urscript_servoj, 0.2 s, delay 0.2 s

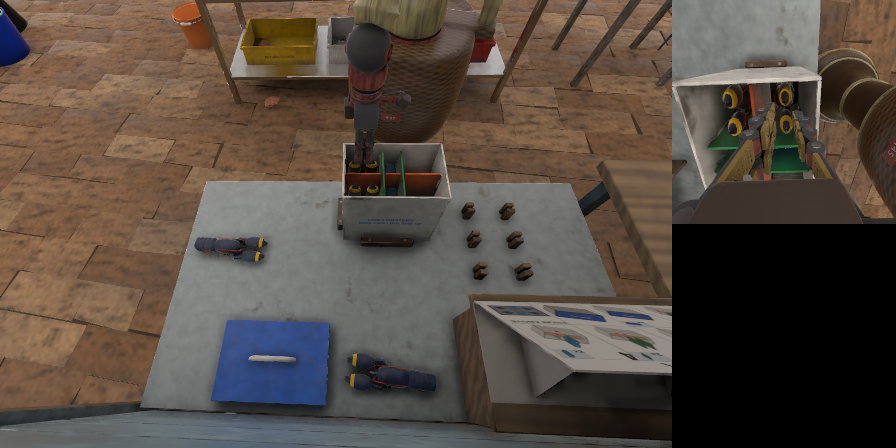R joints 4 -15 71 95 1 28 68, 419 -27 210, 0 1 -100, -96 -29 -1, 23. Torso joints 353. Base. Camera 951 101 821, -44 -18 -88, -32 95 -4
servoj([0.0783, -0.2602, 1.2348, 1.6651, 0.0232, 0.4963, 1.1782])
rq_move(211)
set_torso([0.353])
set_base([0.000, 0.000, 0.0000])

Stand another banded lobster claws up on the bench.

servoj([0.0780, -0.2761, 1.2107, 1.6754, 0.0212, 0.5330, 1.1809])
